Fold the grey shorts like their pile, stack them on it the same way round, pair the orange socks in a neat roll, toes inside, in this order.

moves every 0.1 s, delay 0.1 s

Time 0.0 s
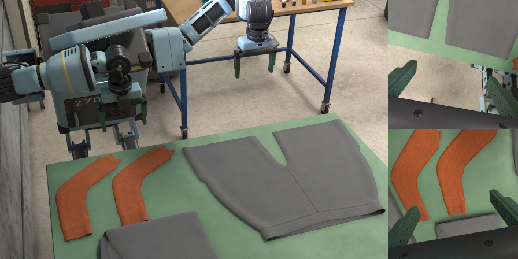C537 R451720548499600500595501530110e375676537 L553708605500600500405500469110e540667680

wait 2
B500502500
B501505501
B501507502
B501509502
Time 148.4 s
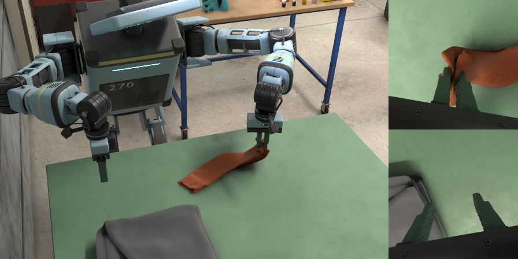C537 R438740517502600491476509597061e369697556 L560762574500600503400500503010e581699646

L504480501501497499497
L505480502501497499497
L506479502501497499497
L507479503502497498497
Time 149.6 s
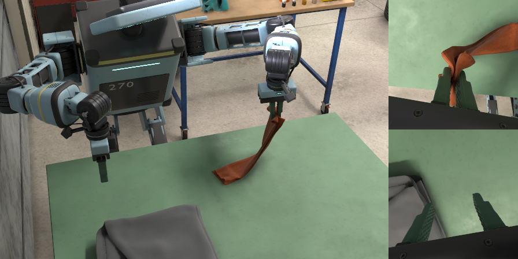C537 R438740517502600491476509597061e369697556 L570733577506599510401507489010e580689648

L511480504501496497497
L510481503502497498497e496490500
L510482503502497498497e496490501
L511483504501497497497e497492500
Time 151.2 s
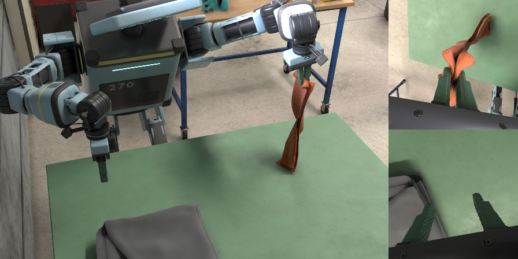C537 R438740517502600491476509597061e369697556 L591705585517597518406521474010e574675648

L514489505502497497497
L514489505501498497497
L514490505500498498497
L509495503500499498497
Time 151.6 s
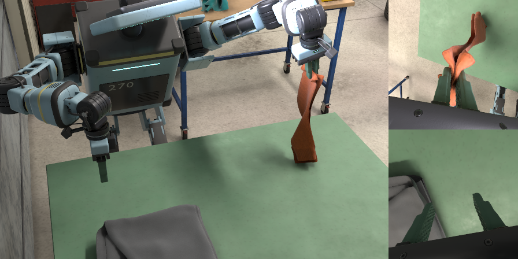C537 R438740517502600491476509597061e369697556 L597700587519596521408525471010e572671648

L503498501500500499497
L500500500500500500497
L500500500500500500497
L500500500500500500497
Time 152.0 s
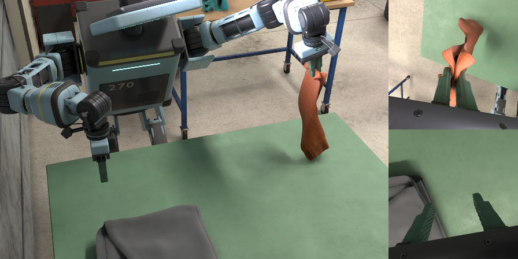C537 R438740517502600491476509597061e369697556 L599699588520596521408525470010e571670648

L500500500500499500497
L500500500500499499497
L500500500500500499497
L500500500500500500497
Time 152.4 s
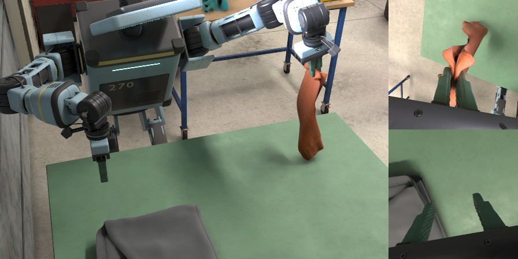C537 R438740517502600491476509597061e369697556 L599699588520596521408526470010e571670648

L500500500500500500497
L500500500500500500497
hold
hold
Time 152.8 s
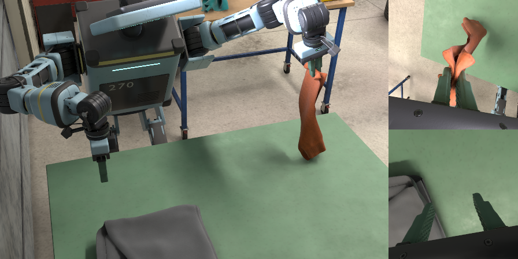C537 R438740517502600491476509597061e369697556 L599699588520596521408526470010e571670648

hold
hold
hold
hold
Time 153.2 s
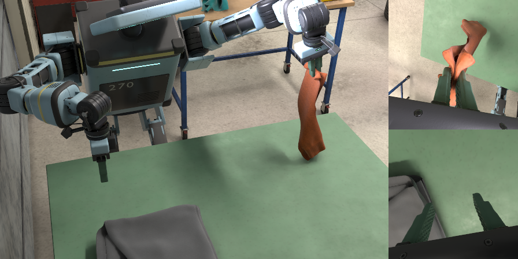C537 R438740517502600491476509597061e369697556 L599699588520596521408526470010e571670648

hold
hold
hold
hold
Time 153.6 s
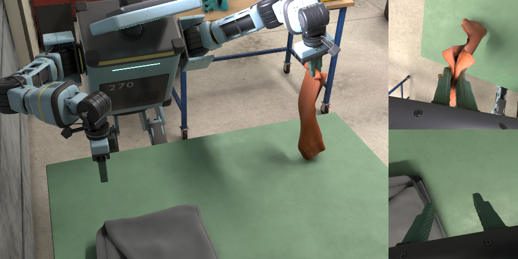C537 R438740517502600491476509597061e369697556 L599699588520596521408526470010e571670648

hold
hold
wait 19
L497503500e499496502
L493506499e500498502
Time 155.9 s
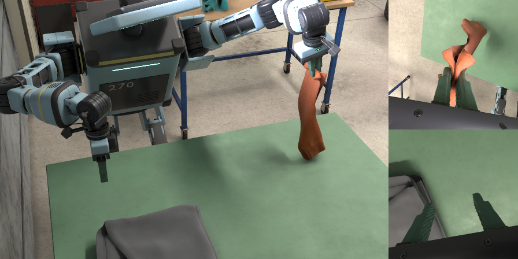C537 R438740517502600491476509597061e369697556 L599699588520596521408526470010e571670648

L491508499500499501500e503503501
L491509499500499501497e505507501
L491510498500499501500e505508501
L490510497e503506500
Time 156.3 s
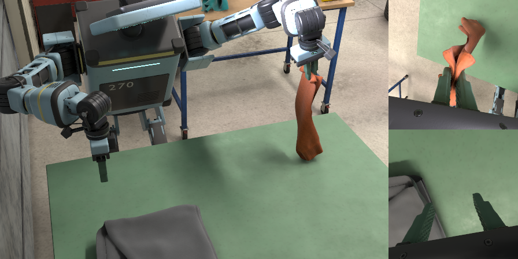C537 R438740517502600491476509597061e369697556 L596702587519596521408525470010e572671649

L489510497499499502500e503504500
L489511497e502502501
L488512496499499502497e502503500
L487512496500499502500
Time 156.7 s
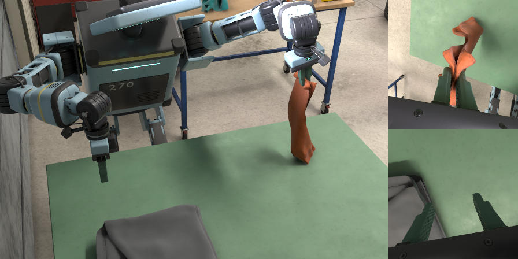C537 R438740517502600491476509597061e369697556 L591707586517596520408523468010e574673650

L485513495500499503497
L484514495500499503497
L484514495500498503497
L483515495499498503497
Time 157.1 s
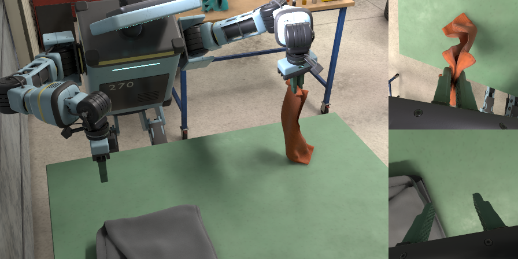C537 R438740517502600491476509597061e369697556 L584713584513597520407519467010e574675649

L483516494499499503497
L483516494499499504497
L483516494499498504497
L483517494499498503497e500503497
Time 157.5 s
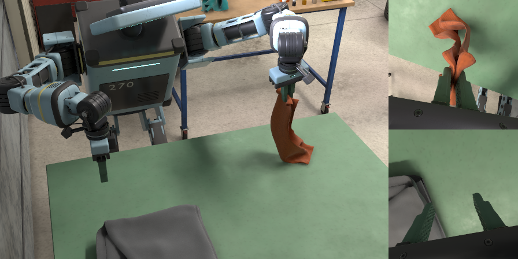C537 R438740517502600491476509597061e369697556 L577720581508598519407514465010e575678647

L482518494499498503497e499501496
L482518494499498503497e500504496
L482519493499498503497
L482519493499498503497
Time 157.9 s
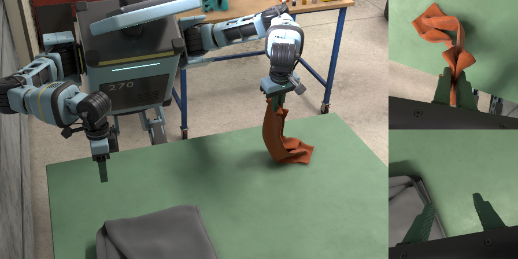C537 R438740517502600491476509597061e369697556 L569728579503598518408510462010e575679646

L482519493498498503497
L482519493498498503500
L483519493499498503497
L483518493499498503500
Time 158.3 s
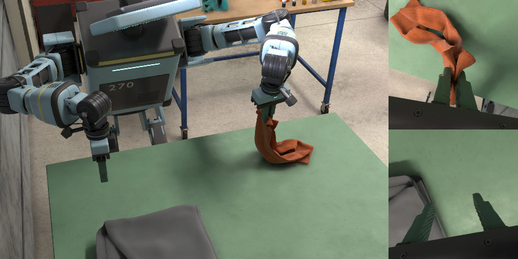C537 R438740517502600491476509597061e369697556 L561736576498599516409505459009e575683643

L482518494498498503500
L483517494498498503500e499503495
L483517494498497503497
L483517493498497503500
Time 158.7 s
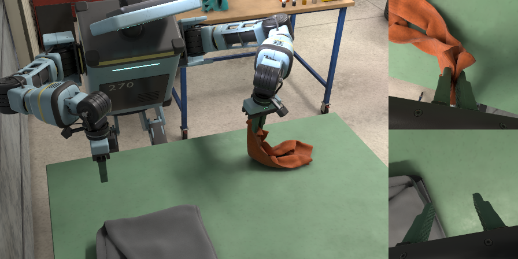C537 R438740517502600491476509597061e369697556 L553744573494599514410500457009e575685640

L483517493498497503500
L483517493497496503500
L483517494496496502500
L484516494496496502500
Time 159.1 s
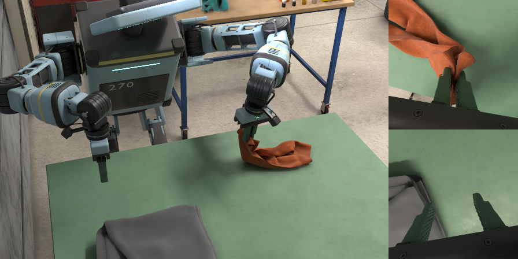C537 R438740517502600491476509597061e369697556 L545753570488599510413495452009e575688637

L484515493496496503500
L484516493496496503500e499504496
L485515494495496502497e499502497
L485513494495496502500
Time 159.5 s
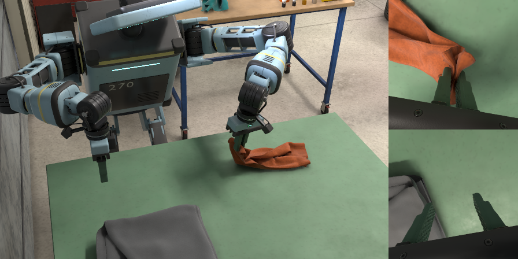C537 R438740517502600491476509597061e369697556 L539759567485599504415489448009e575690636

L486512494496496503500
L487511495496496503500
L487510495496497502500
L488509495496497502500
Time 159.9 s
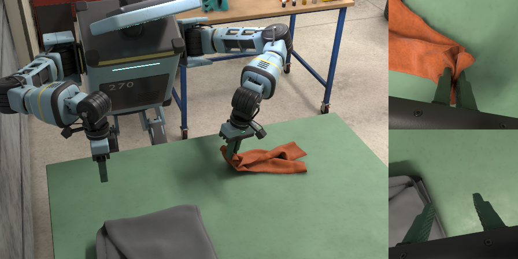C537 R438740517502600491476509597061e369697556 L532765565482598496419483444009e574692635

L488508495496496503500
L489508495495496503500
L489508496495497503500
L490508496496497503500
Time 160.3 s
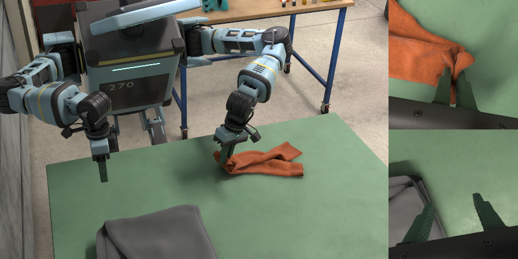C537 R438740517502600491476509597061e369697556 L527768562479597489423477441009e575694634

L490506495496497503500
L490506495496497503500e499501498
L491505496495497502497
L492503497495497502500
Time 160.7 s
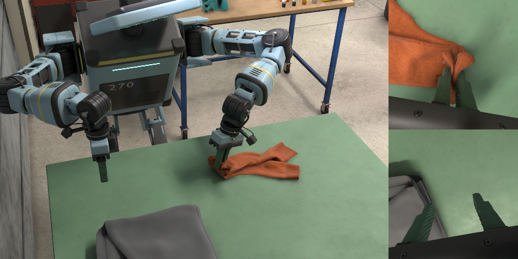C537 R438740517502600491476509597061e369697556 L522772560475595482427470439009e575696633

L495502498
hold
hold
hold
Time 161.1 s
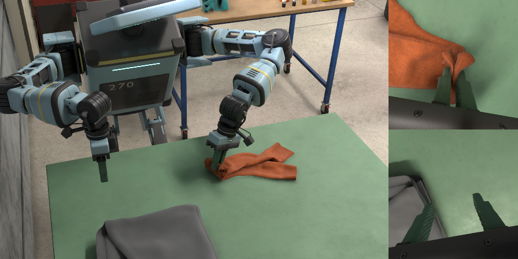C537 R438740517502600491476509597061e369697556 L520773559474594478429466439009e575696633

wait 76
L501495501501500500500
L503490502502502500500
L505488503502502500500
L506488503503502499500
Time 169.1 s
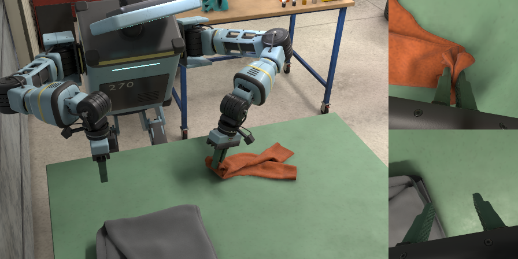C537 R438740517502600491476509597061e369697556 L521770560474594479428467439009e575695634

L507487503503503499500
L507486503503503499500
L508486504503502499500
L509485504503502498500e500492504
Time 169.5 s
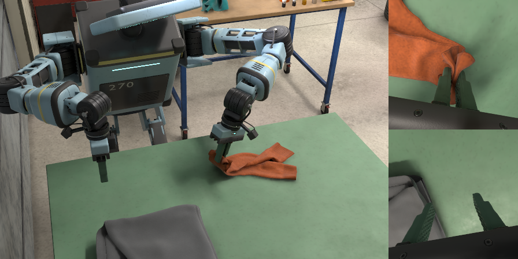C537 R438740517502600491476509597061e369697556 L524765561475596484425471441009e575694635

L510485504503503498500e499491503
L509484504503503498500e499491503
L511483505503503498500
L512482505503503497500
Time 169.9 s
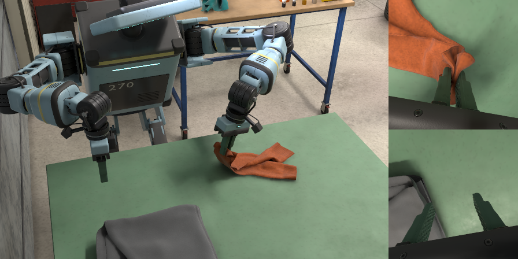C537 R438740517502600491476509597061e369697556 L528758563477597490422475443009e575690637

L514481505503504497500
L516480506504504497500
L518480507504504496500
L519478507504504495500
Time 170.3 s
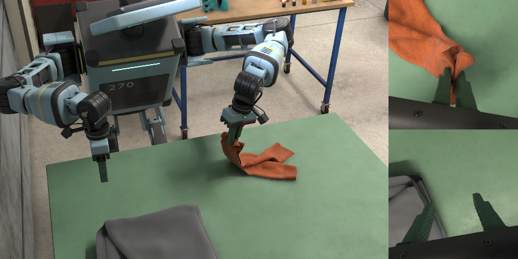C537 R438740517502600491476509597061e369697556 L534750565481598496418481446009e575687639

L520478508504504495500
L520477508504504495500
L522478508504504495500e501497504
L523477508503503495500
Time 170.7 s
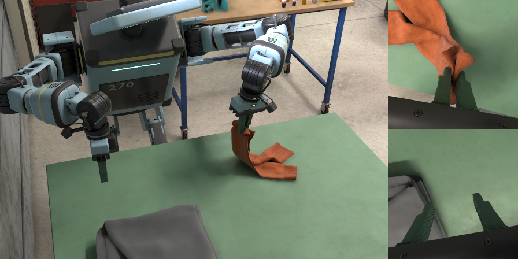C537 R438740517502600491476509597061e369697556 L543740569487599502414490451009e575684641

L523479509503503495500
L522479508504504495500
L522479508504504495500
L522480508503503495500
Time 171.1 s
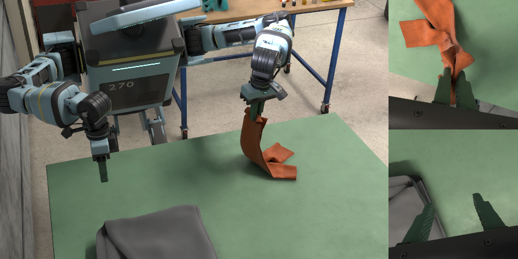C537 R438740517502600491476509597061e369697556 L553730573494600508411498455009e575682643

L522482508502503496500
L522482508502503496500
L523483509503503496500e498492505
L523483509503502496500
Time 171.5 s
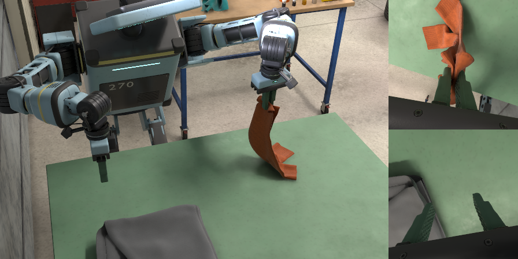C537 R438740517502600491476509597061e369697556 L563722576501599511409506460009e575680645

L522483509502502495500
L523484509502503495500
L524484509503502496500
L524484509503502496500
